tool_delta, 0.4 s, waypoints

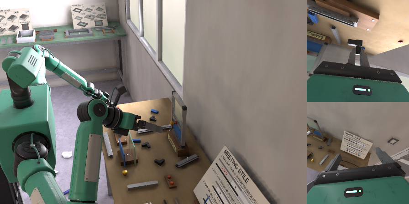R -25 618 907, 75 54 38, 61 -36 -70, 110. L -268 1116 1887, 70 69 14, -32 13 94, 14. Base. Camera 1253, 0 50 87, 100 1 0

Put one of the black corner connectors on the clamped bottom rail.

R500500500500500500500 L523515512497498507486 B500500500
